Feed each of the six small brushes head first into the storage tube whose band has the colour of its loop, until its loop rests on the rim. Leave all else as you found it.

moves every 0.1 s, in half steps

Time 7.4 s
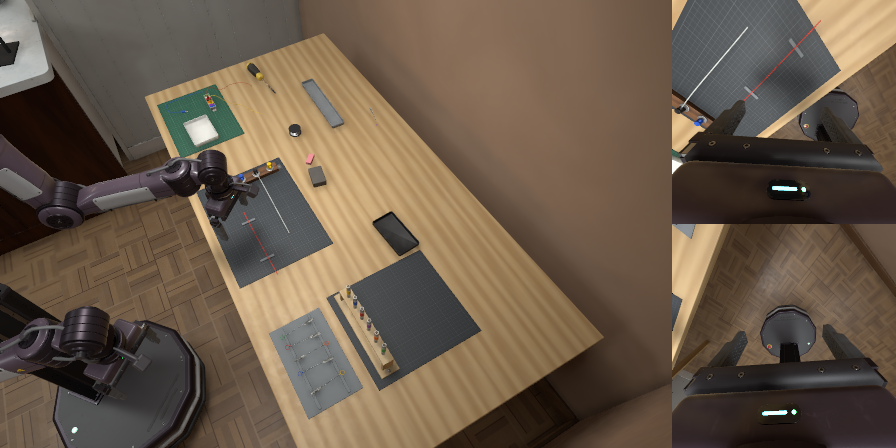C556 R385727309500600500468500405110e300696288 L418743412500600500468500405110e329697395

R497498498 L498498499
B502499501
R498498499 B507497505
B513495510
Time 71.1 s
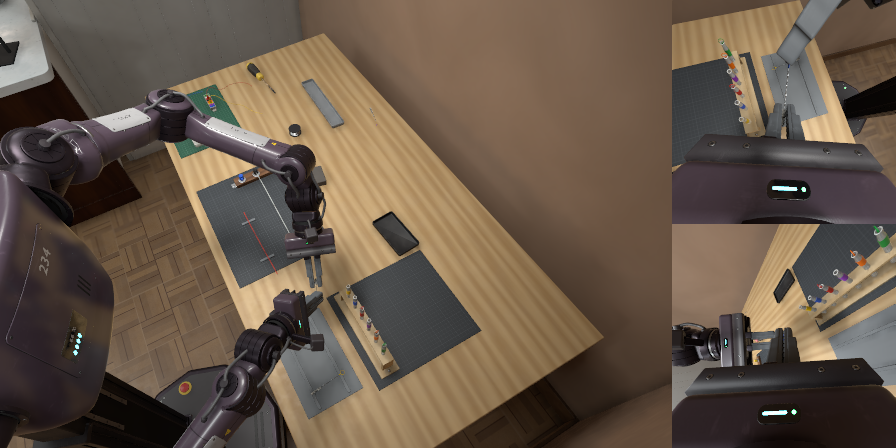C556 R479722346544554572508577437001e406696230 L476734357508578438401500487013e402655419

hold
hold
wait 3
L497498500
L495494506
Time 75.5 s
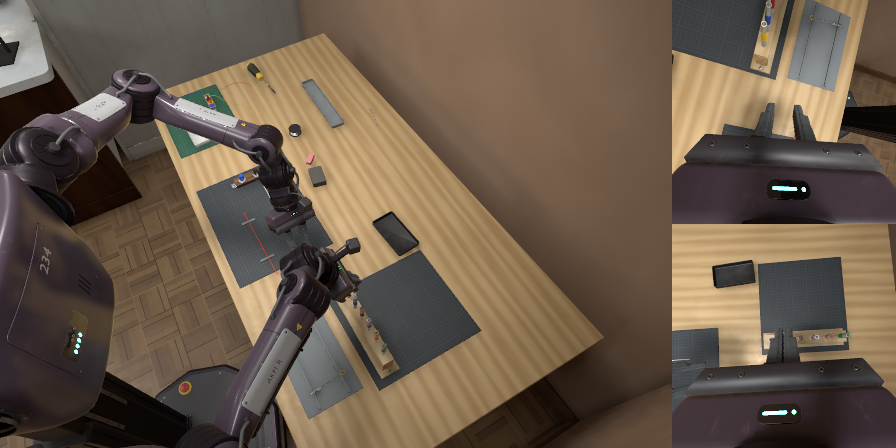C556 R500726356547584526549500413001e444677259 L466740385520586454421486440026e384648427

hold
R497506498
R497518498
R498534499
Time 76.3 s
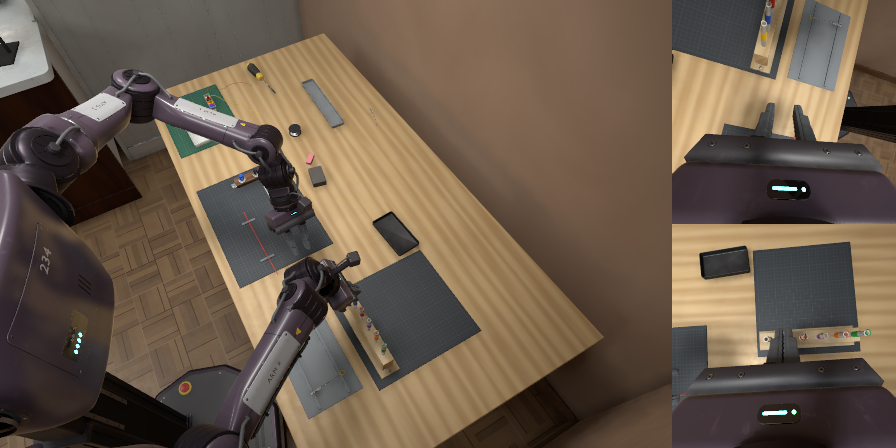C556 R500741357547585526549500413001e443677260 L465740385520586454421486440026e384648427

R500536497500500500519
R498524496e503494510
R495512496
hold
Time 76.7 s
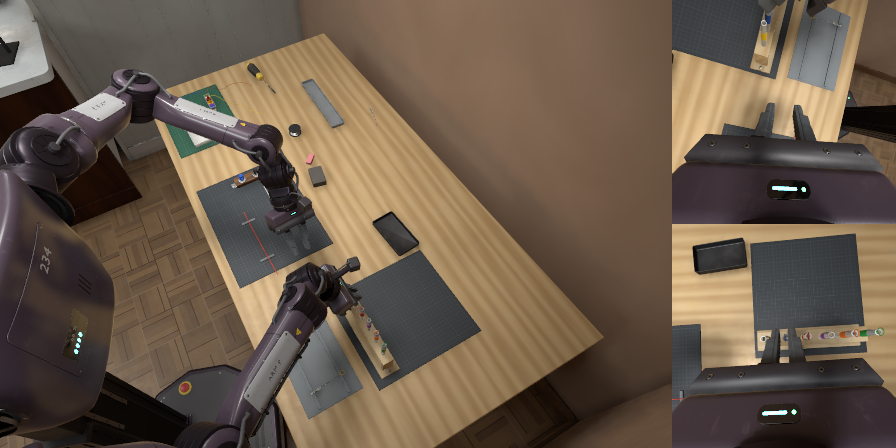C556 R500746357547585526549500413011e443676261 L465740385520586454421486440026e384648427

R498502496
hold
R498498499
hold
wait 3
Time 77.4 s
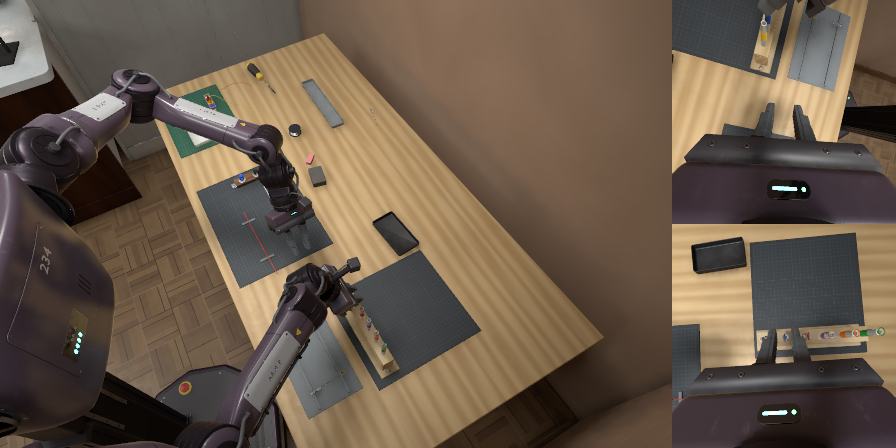C556 R500746357547585525549500413020e443676262 L465740385520586454421486440026e384648427

R498484496 L500500490502492501500
R499466494 L501504478504484505500
R506444485 L502510461506476509500
R516428469 L505514446506468512500
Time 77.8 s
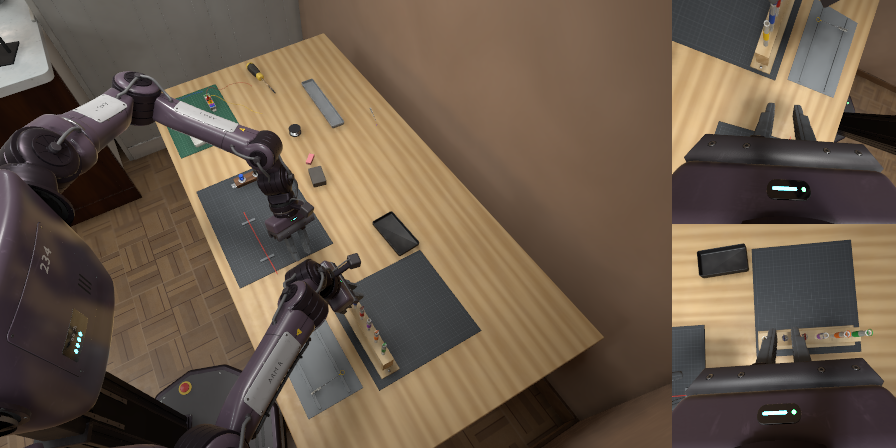C556 R500739356547585526549500413020e444676259 L466742381521588458429485431026e384650426

R530432447 L508520433508464513500
R543450427 L508522426508464513500
R550470417e512494451 L508524420508466513500e542542471
R552486414e513490450 L509524422508466513500
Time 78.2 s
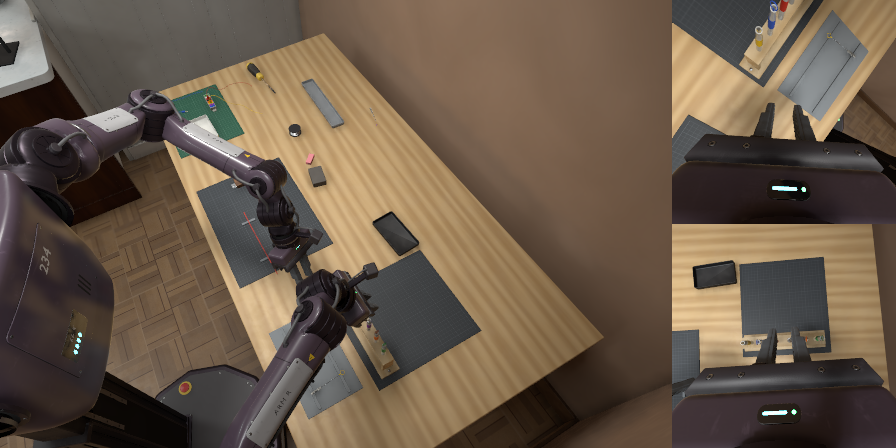C556 R509728341547585526549500413020e446677249 L468747365522592469452482414026e391658421

R552494414e509490452 L508524423508466513500
R551498413e506490452 L507524425508464513500
R551498413e507488455 L508524423508464513500
R551498413e507486458 L508524423506466512500
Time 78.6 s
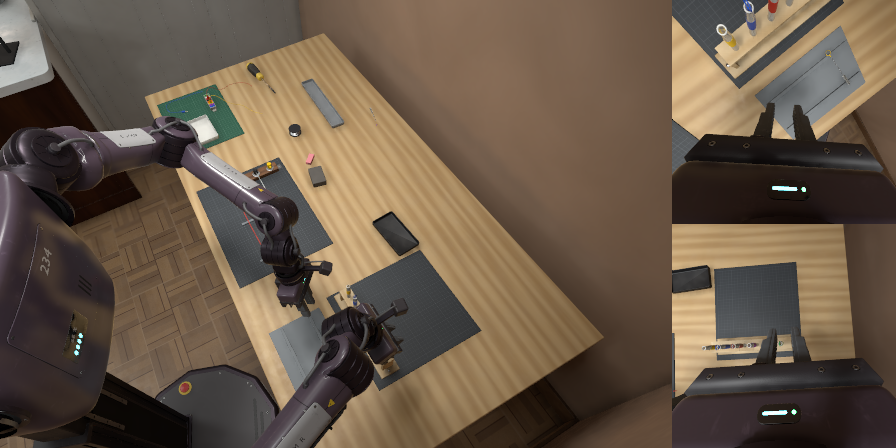C556 R521728323547585526549500413020e447675237 L470753349519596480479484404026e401669411

R551498413e507484460 L508524423508466513500
R550498415e507482465 L508524423508464513500
R546498422 L509524422508464513500
R538496433 L508524423508466513500
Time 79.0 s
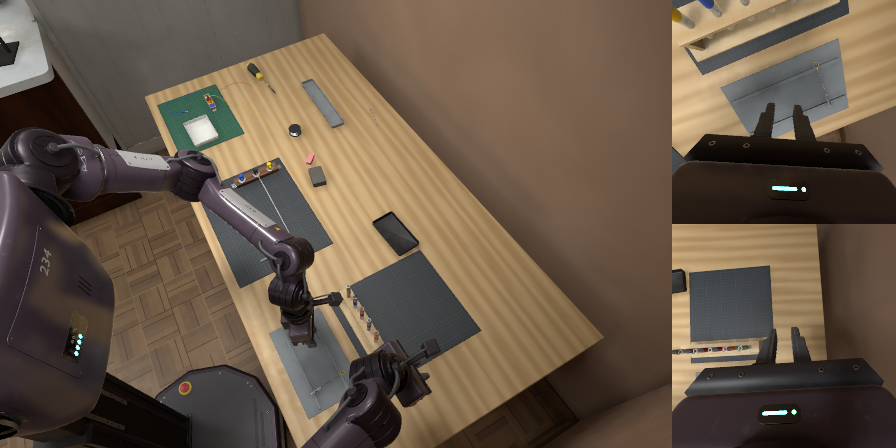C556 R532728304547585526549500413020e448671228 L472759332513599489507488401026e412677393

R525498454 L507524425508466513500
R515498474 L507522428506464512500
R506498489 L506520432506466512500
R500498497 L505518444506470512500
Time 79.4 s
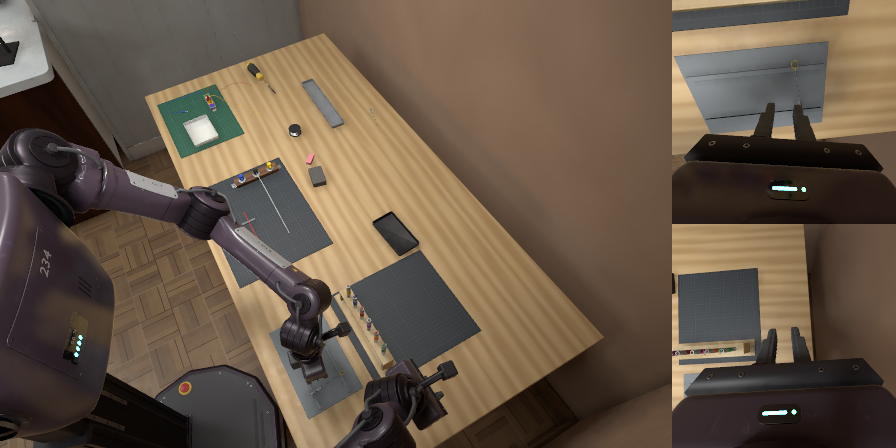C556 R537728297547585526549500413020e448670226 L475764315505600497534496406026e420681372

L502512461504476508500
L500506477502486504500
L499500492502494501500
hold
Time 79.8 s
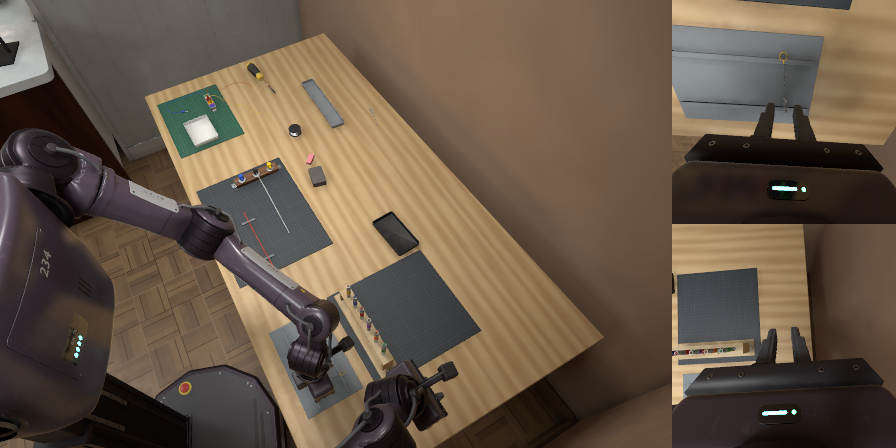C556 R537728297547585526549500413020e448670226 L475766309500600500546500411026e423680363

hold
hold
hold
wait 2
R496496502
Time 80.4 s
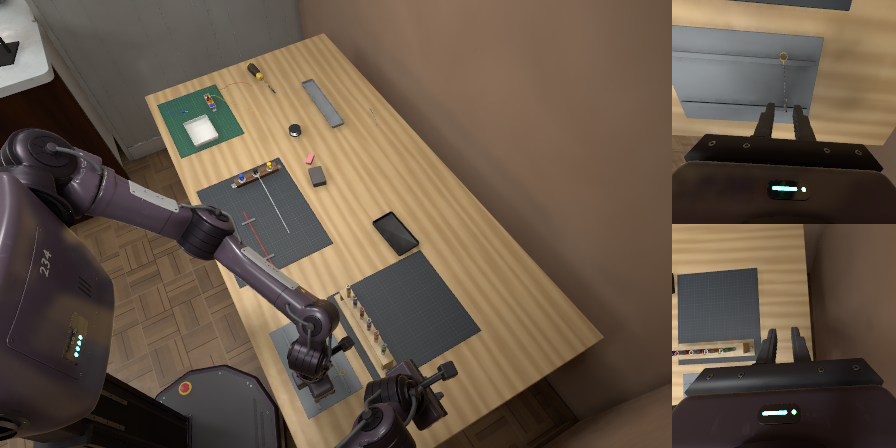C556 R537728297547585526549500413020e448670226 L475766309500600500546500411026e423680363

R496496505 L496500505
hold
hold
hold
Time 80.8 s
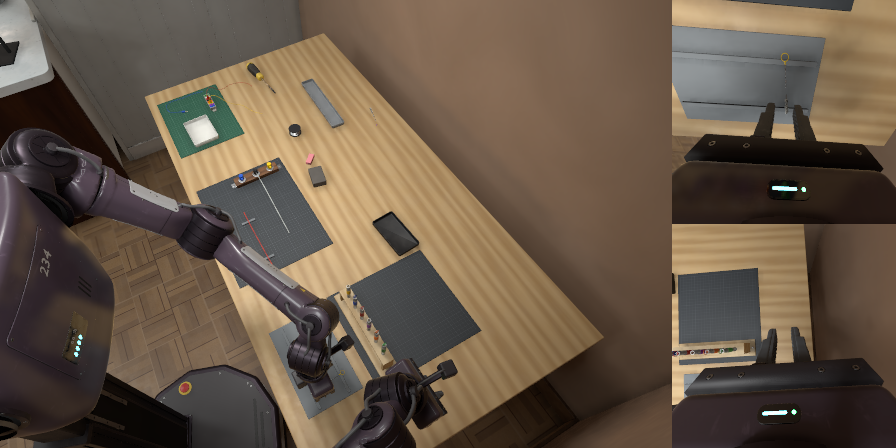C556 R537727297547585526549500413020e448670226 L475766309500600500546500411026e423681363

L500506500
L500516500
L500526500
L500532500
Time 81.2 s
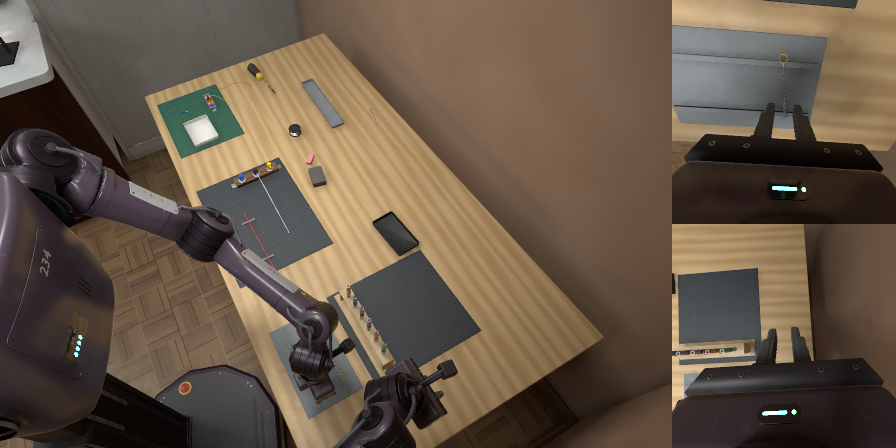C556 R537727297547585526549500413020e448670226 L476770309500600500546500411026e423680362

L499530502500498500500
L499522502500498500480
L497514500
L497508500
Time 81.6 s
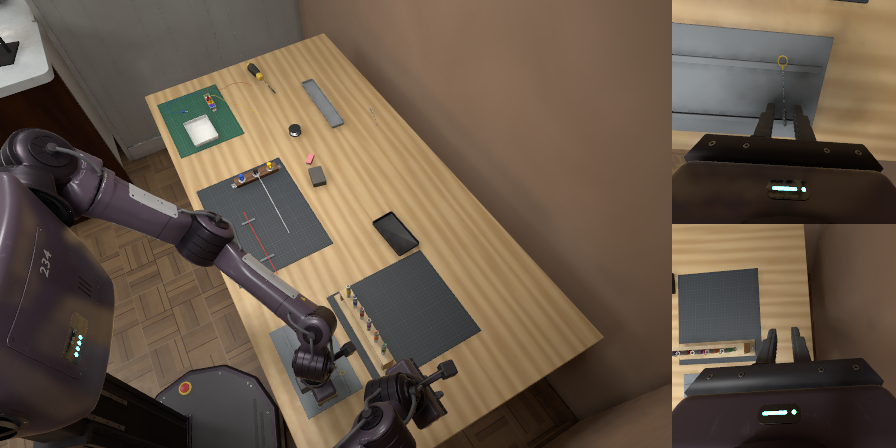C556 R537727297547585526549500413020e448670226 L476776309500600500546500411026e423681359

hold
hold
L498498503
hold
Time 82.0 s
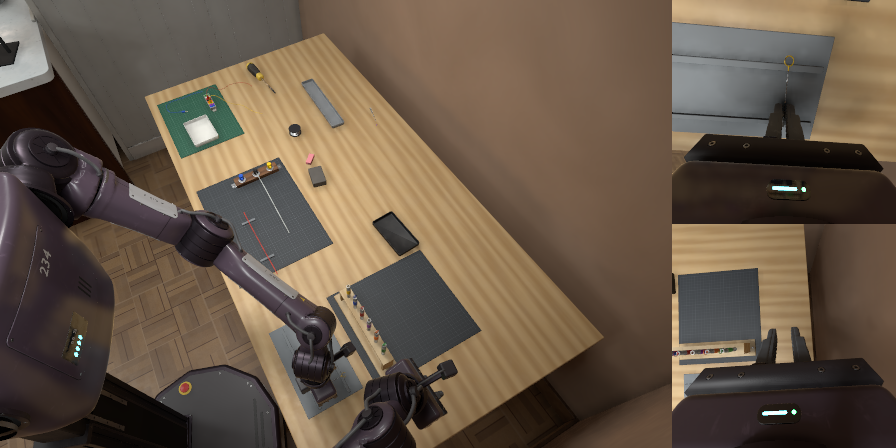C556 R537727297547585526549500413020e448670226 L476776309500600500546500411005e423681359

hold
hold
R491498506503498502500 L497490500
R483496512508496506500 L498480503498502499500
R472494524513496510500 L496464509498508496500
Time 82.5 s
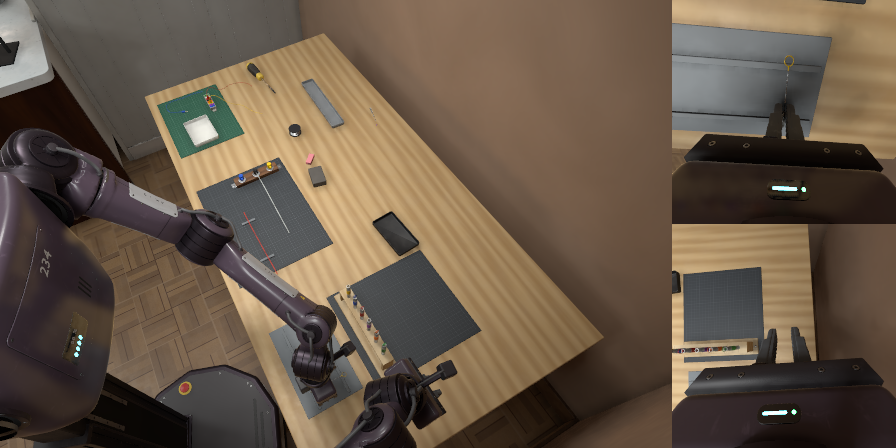C556 R535727298544585529550503413020e448670226 L476774309500600500546500411005e423681361

R461492535516494512500 L492448517499514492500e499496544
R452490544516492512500 L489438534500522487500
R447488547518492513500 L487434548498528483500
R444490548516494515500 L485438559496530482500
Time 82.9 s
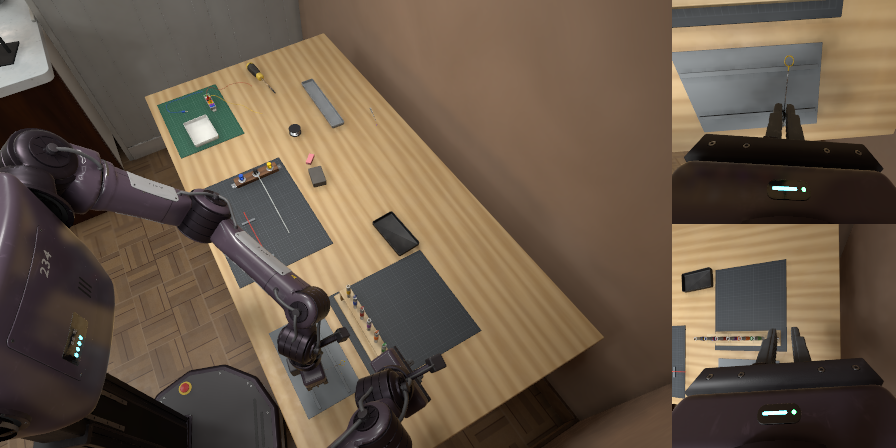C556 R527726306536584540553517417020e446673227 L475763314508600498534496406005e419680376

R445490549516494515500 L483446565498530483500
R445492549518492513500 L484456568499530482500
R445490546518492513500 L484460568497532480500
R444490548518492513500 L482460567497532480500
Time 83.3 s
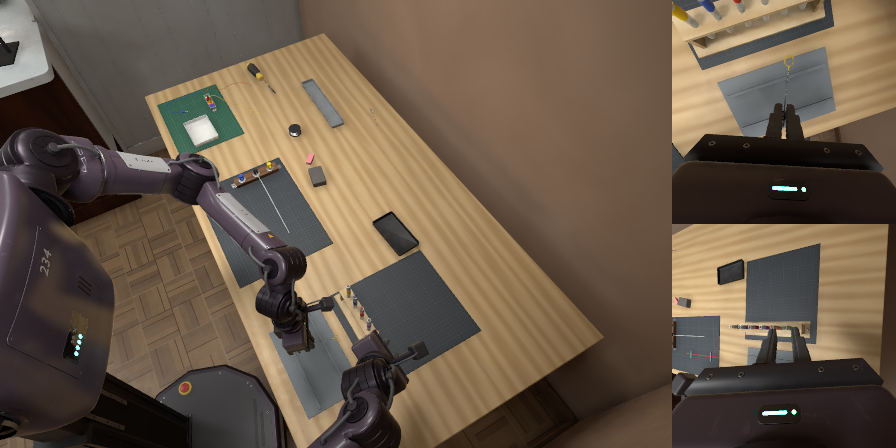C556 R514724318523581554554535424020e443676229 L471751330523597492507490401005e410676397

R444490548518492513500 L483460565497532480500
R447490547518492513500 L483462565496532482500
R445490546516492512500 L483462565496530482500
R445490546518494513500 L485462566497530480500
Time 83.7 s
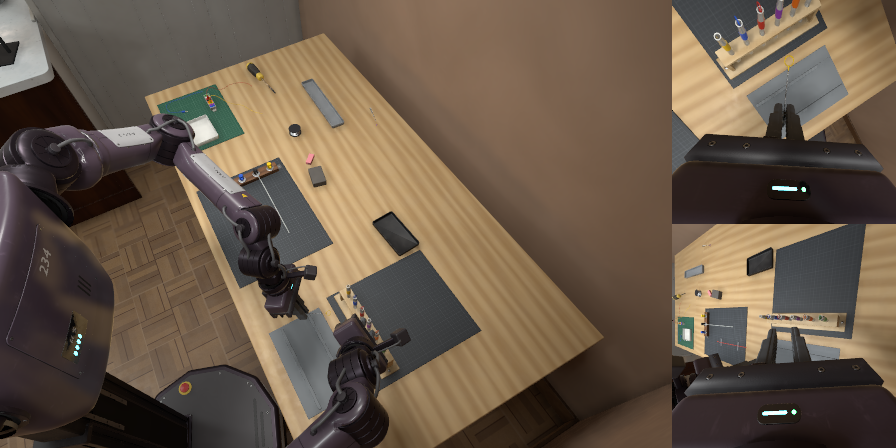C556 R502722329512575565554550433020e441680232 L468742345534593483481489402005e396665416

R446492545518494513500 L483462565497532480500
R445490546518492513500 L485464556497532480500
R445490546518492513500 L488468549497530480500
R446490545518492513500 L492478534497530480500
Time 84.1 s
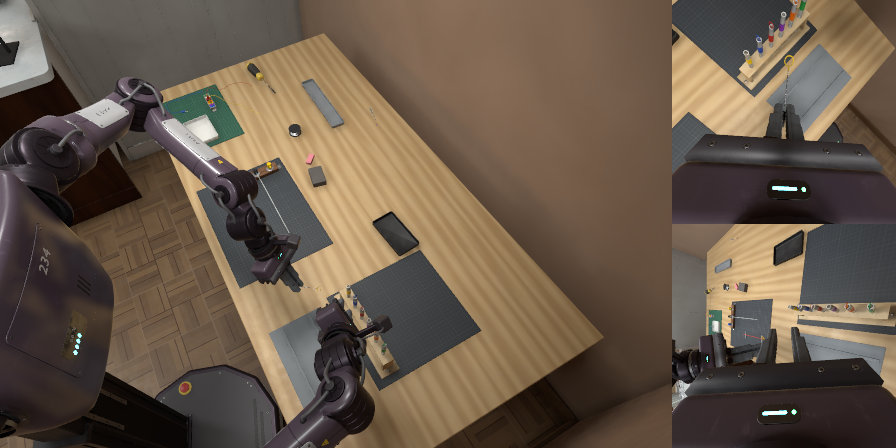C556 R491720340501566575552564443020e437683236 L465735358542586472457492410005e382651426

R447492543518492513500 L496486519497530480500
R453490539516492512500 L495494506499530482500
R459492531514494511500 L497498500499528482500
R469494521513496510500 L500500497498520486500
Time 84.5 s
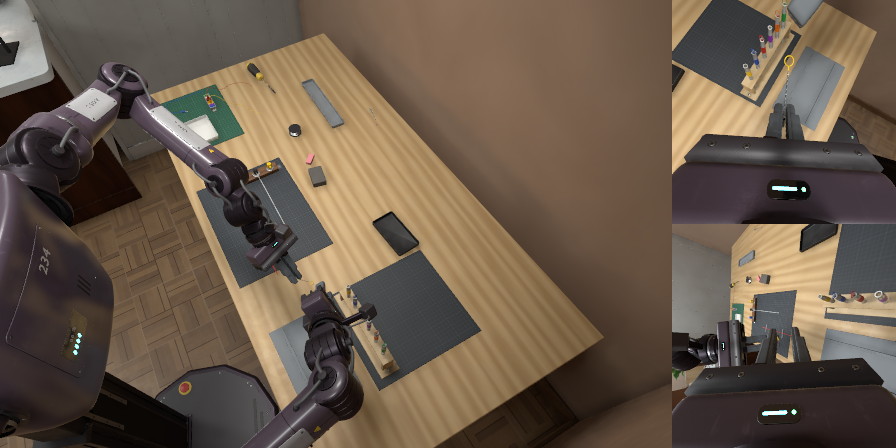C556 R480719349490557582548575454020e434686240 L464733361546580460437498422005e377645429

R482496511508498506500 L498500499499512492500
R491496506503498502500 L497498498500506497500
hold
L500498497
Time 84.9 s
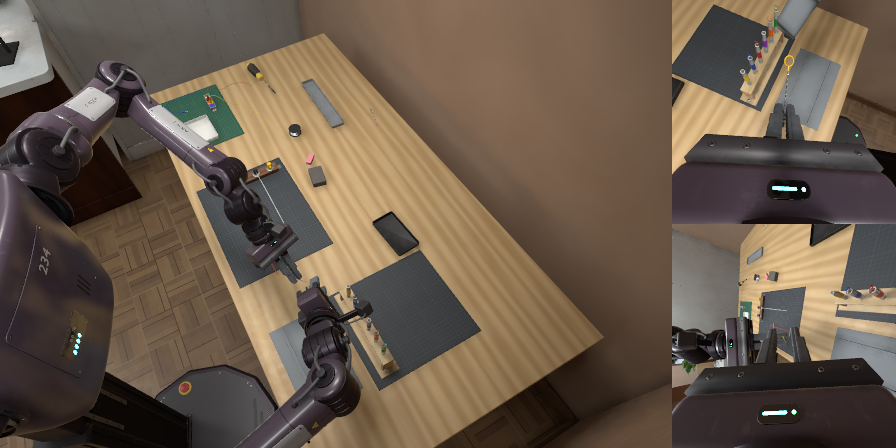C556 R478718351488553584546578457020e433686242 L464733361546578457432500426005e376645429

hold
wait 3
R498498496
R498500493 L499500494
hold
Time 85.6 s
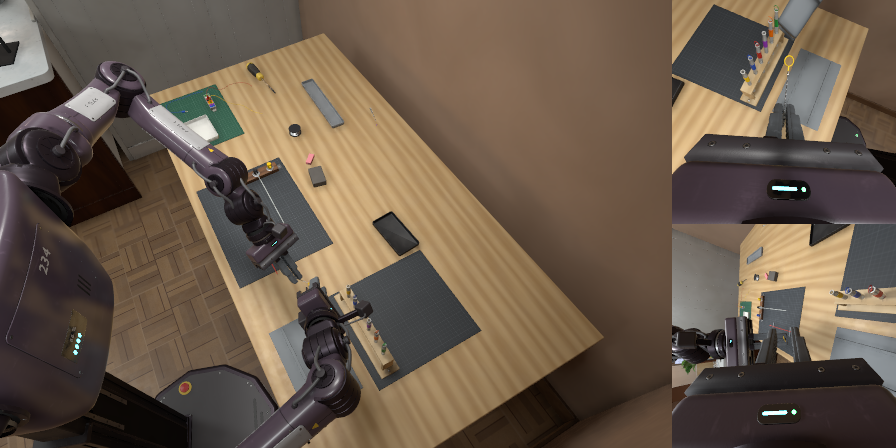C556 R478718351488554584546577457020e433687241 L465733361546578457433500426005e376645429

R498498496 L498498496
hold
R500498497
R498500499
R493504502502500501500
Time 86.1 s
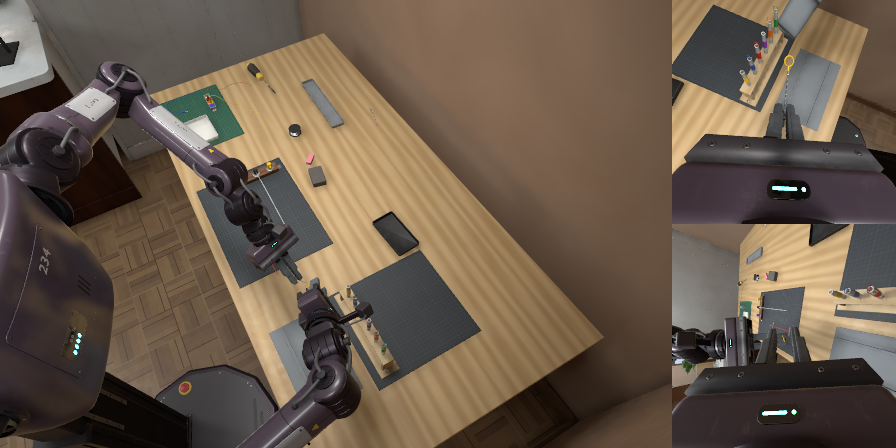C556 R478718350488554584546577457020e433687241 L464733361546578457433500426005e376645429

R488508506
R484512508502500501500
R482514511500498503480
R486512509
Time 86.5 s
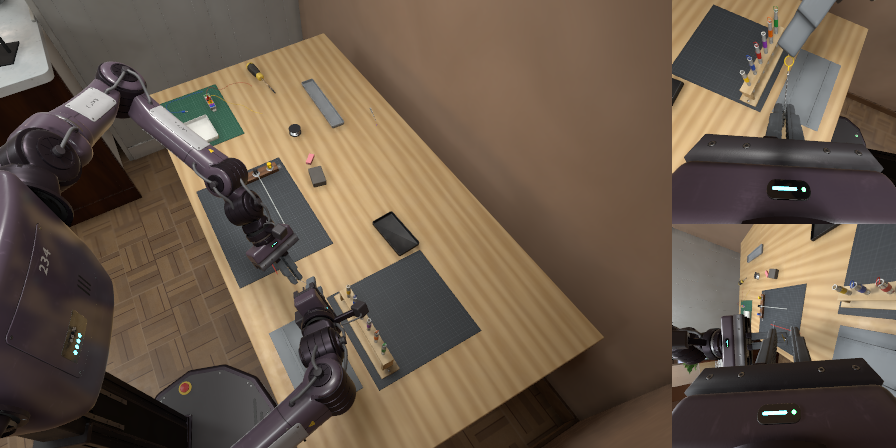C556 R475721353486553584545579458020e432687243 L464733361546578457433500426005e376645429

R492506504502500501500
R496502499
hold
hold
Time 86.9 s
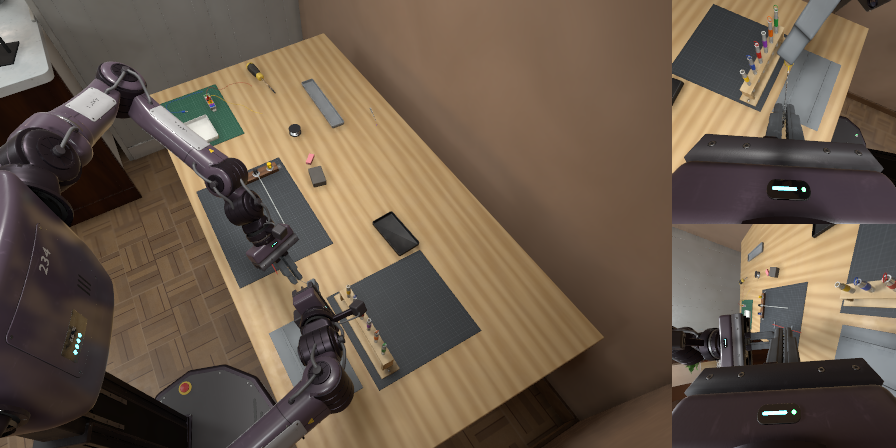C556 R475722354486552584545579459001e431688243 L464733361546578457433500426005e376645429

hold
hold
L498498496500500500521
hold
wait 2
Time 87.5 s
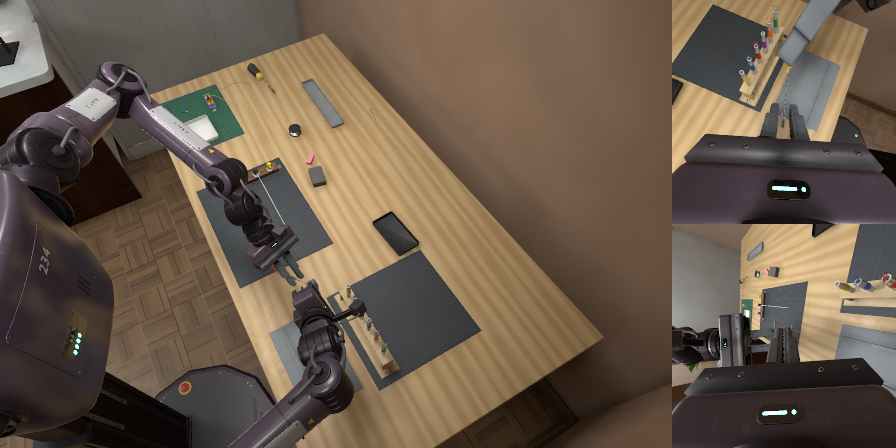C556 R475722354486552584545579459000e431688243 L464733361546578457433499426015e376645429

L498498499
hold
hold
hold
L495496504
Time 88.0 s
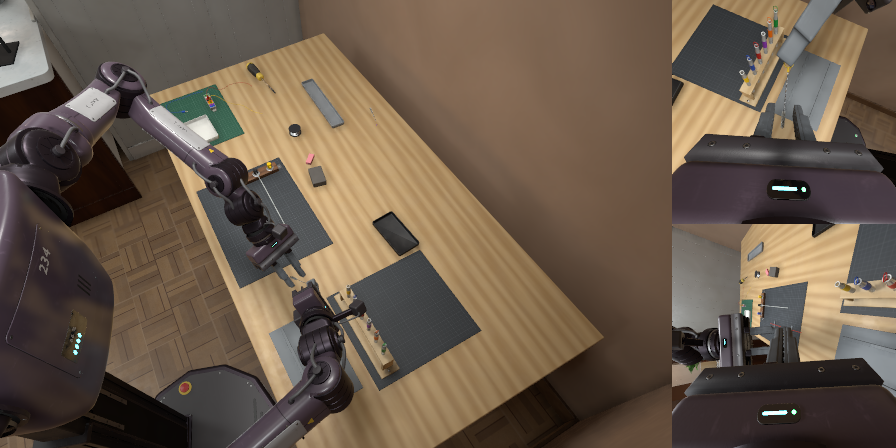C556 R475722354486552584545579459000e431688243 L464733361546578457433499426026e376645429

L491494508
R502498497497502498500 L485494524
R511500498494508495500 L474498548
R526502499488514489500 L468506566
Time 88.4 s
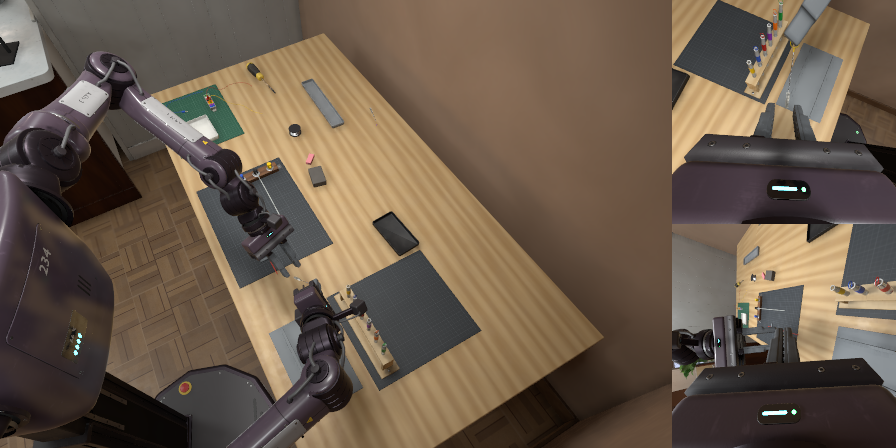C556 R476722354489554583545577455000e431688243 L461732367546578457433499426026e373640430

R543502500484518485500 L470516570
R560502497479522484500 L476522565
R572504497479524484500 L482528557
R574504498480522483500 L486526545
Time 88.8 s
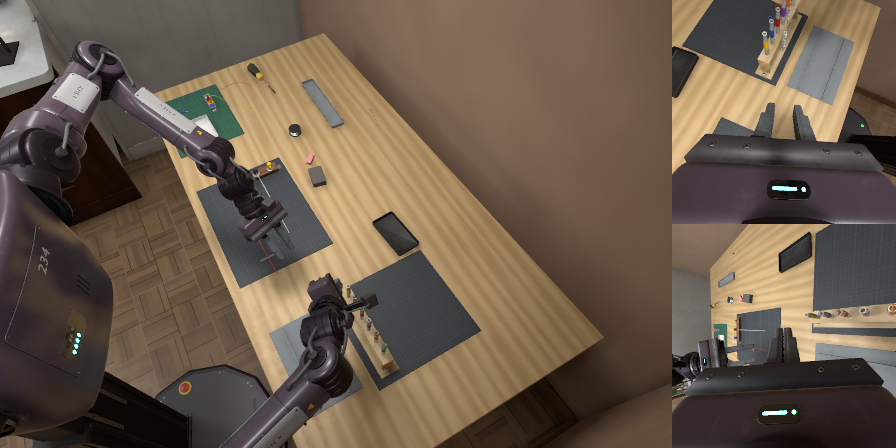C556 R491724354511567573544563436000e434686245 L456738383546578457432499426026e369635431

R566504499480522483500e528480516 L488522536
R550502497484518485500e522484514 L489514527
R531500496487512490500 L491508516
R512498497494506495500 L495504506
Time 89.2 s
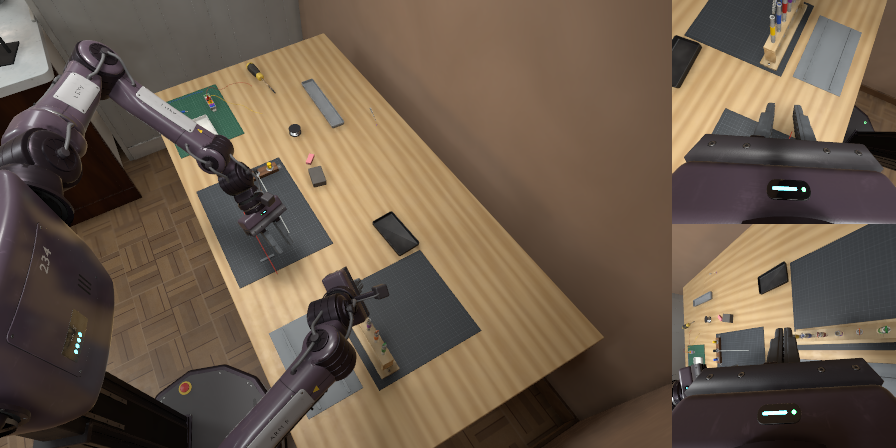C556 R500725354524573564542551425000e438683248 L454741388546578457432499426026e368634431

R504498498 L497500500
hold
hold
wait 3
R498498496500502500500
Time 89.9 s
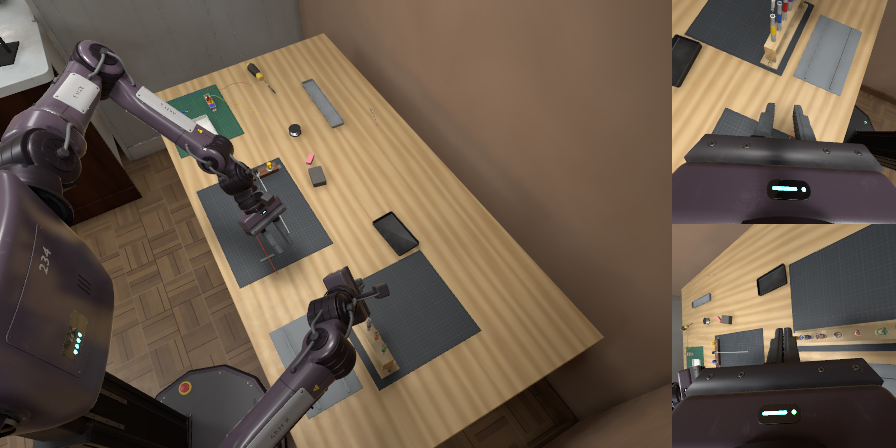C556 R501725354525573563542551424000e438683248 L454741389546578457433499426026e368634431

hold
hold
R498498499
R498502499501500498500
R498508499
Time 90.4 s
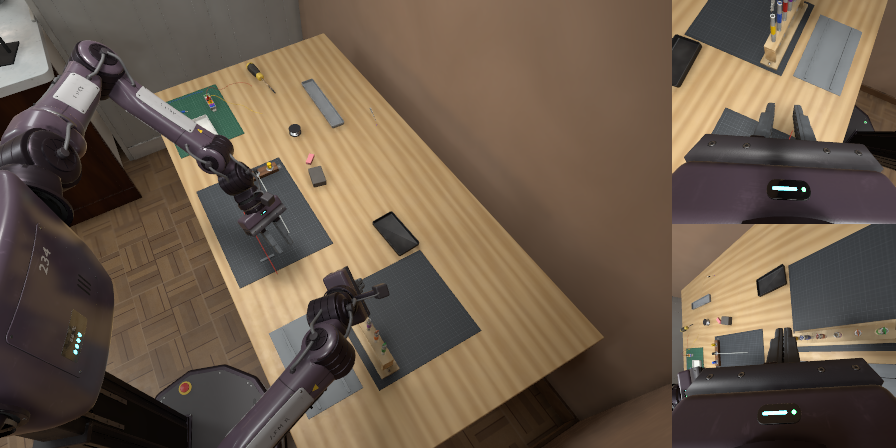C556 R501725354526573563541551424000e438683248 L454741389546578457433499426026e368634431

R498512496
R498510496
R498508496498500499500
R499504494
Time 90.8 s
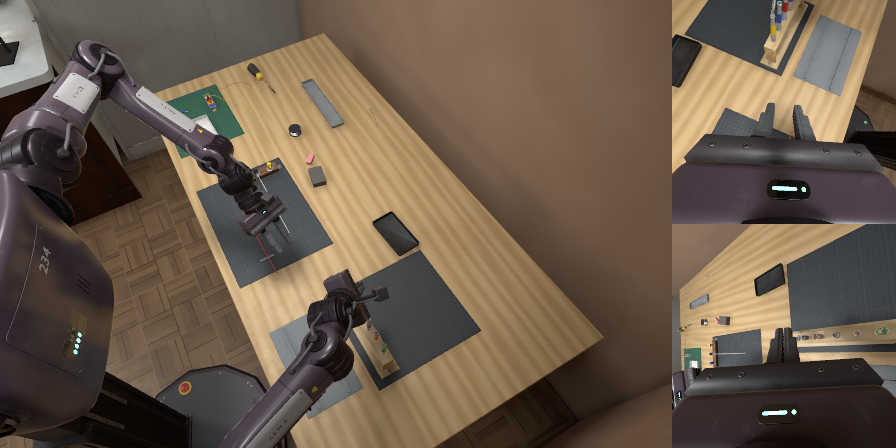C556 R501728354527573563541550424000e438683248 L454741389546578457433499426026e368634431

R497498500494500495500
R493492510483500490500
R487490518474500485500
R486490522469500484500
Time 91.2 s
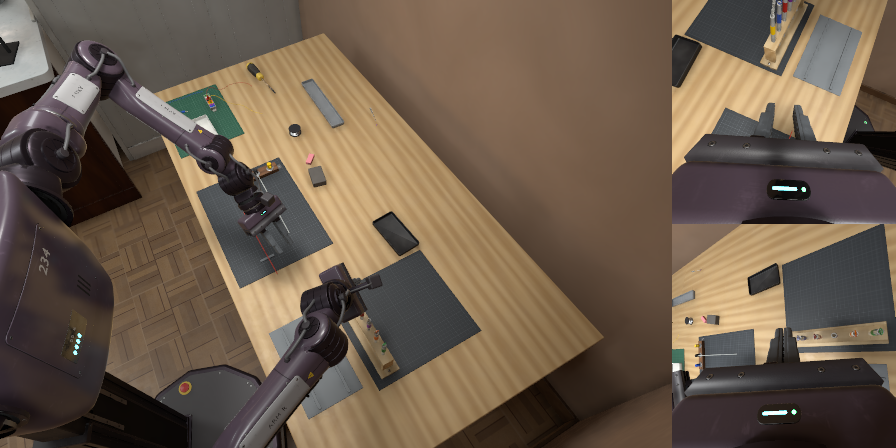C556 R501727355530577556544541420000e439682251 L454741389546578457433500426026e368634431

R486492522469500484500
R484496521470500483500
R484498521470500483500
R484500521470500483500
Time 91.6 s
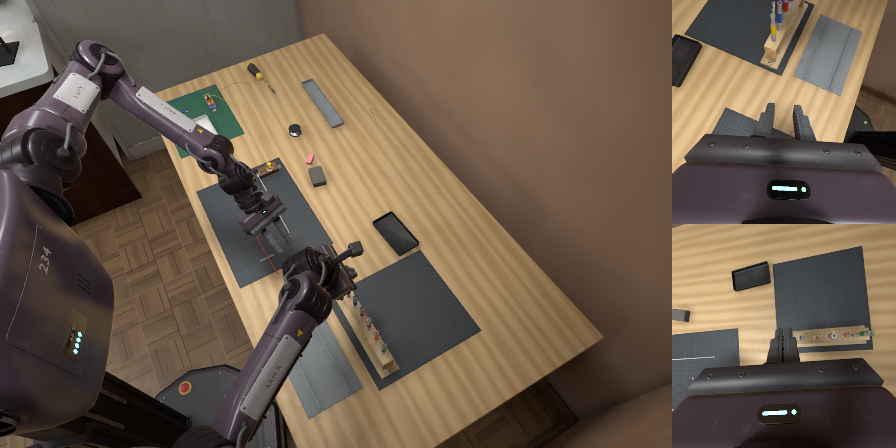C556 R497726362542584534548512413000e442678260 L454741389546578457433499426026e368634431

R488498516477500487500
hold
R496498499498500499500
hold
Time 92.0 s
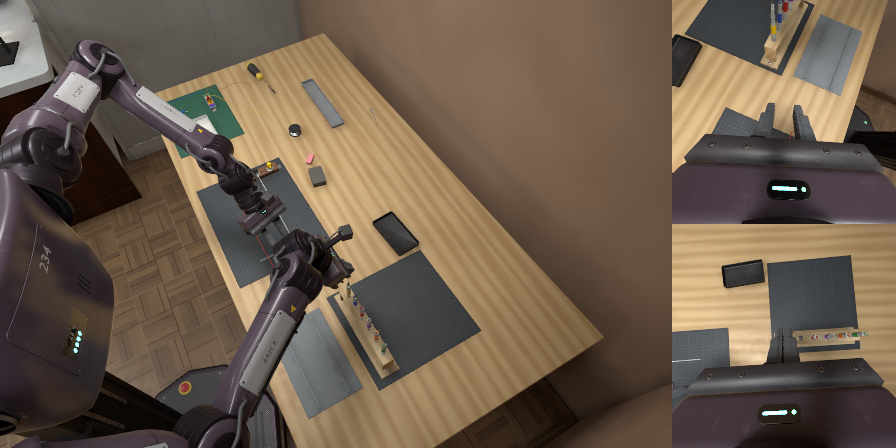C556 R496726364547585525548500412000e443675266 L454741389546578457433499426026e368634431

hold
R498506499
R498518499
R498534499
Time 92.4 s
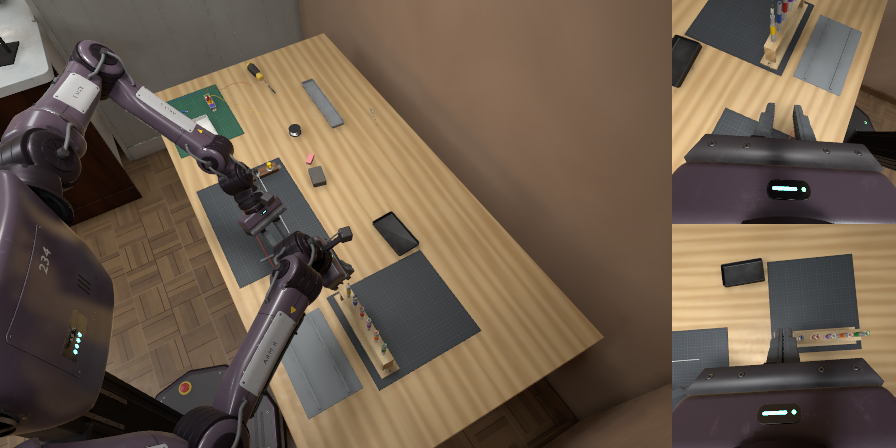C556 R496728364547585526548500412000e443675266 L454741389546578457433499426026e368634431

R500546497
R498552496
R497552498
R497546498e501494516
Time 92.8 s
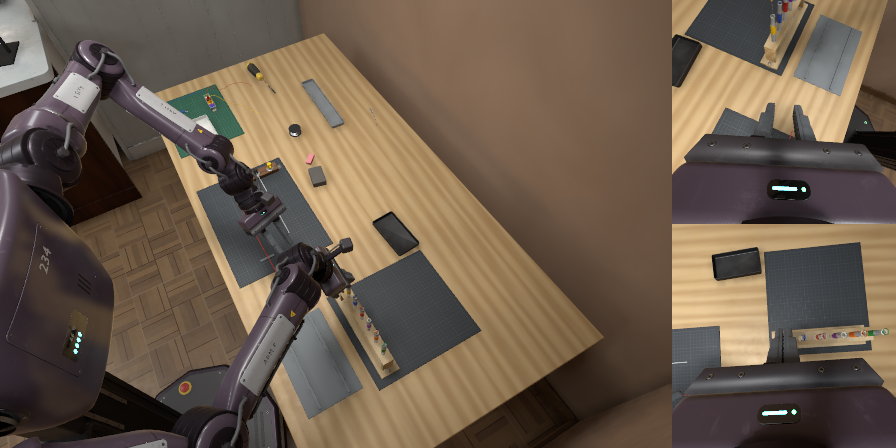C556 R496740364547585525548500412000e442675267 L454741389546578457433499426026e368634431

R497536498500500500519
R500524497
R497514498
R497504498
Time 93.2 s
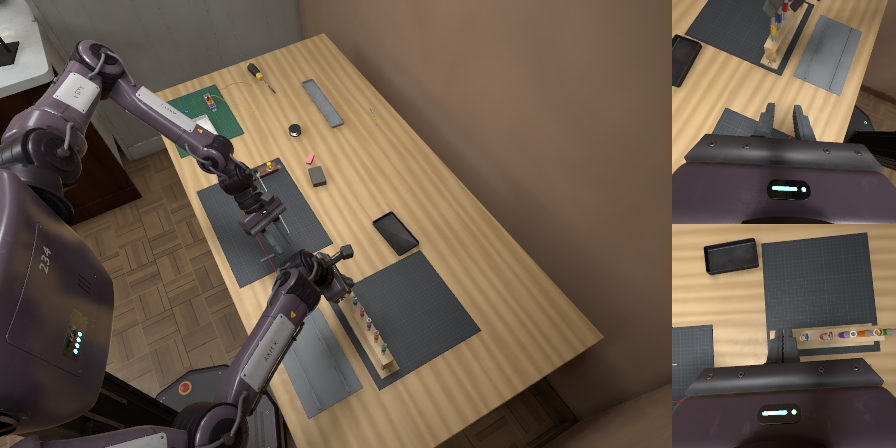C556 R496746364547585525548500412001e442675268 L454741389546578457433499426026e368634431

hold
hold
hold
hold
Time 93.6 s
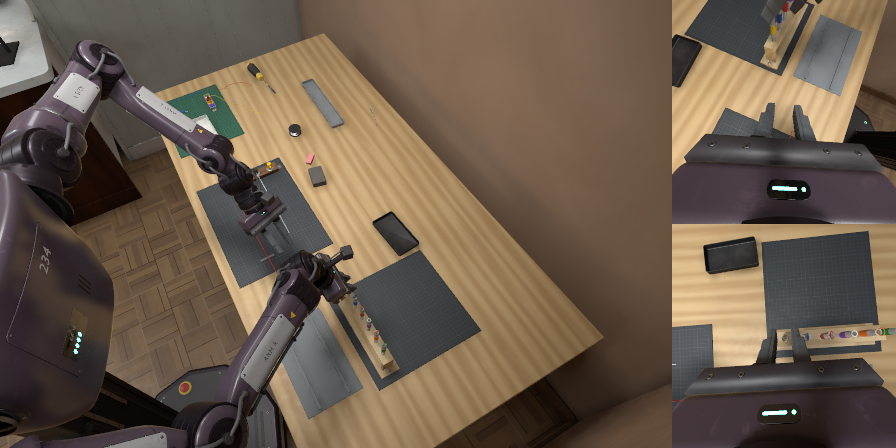C556 R496746364547585525548500412020e442675268 L454741389546578457433499426026e368634431

R498486496
R498470496501500498500
R497448498
R498428496501500498500
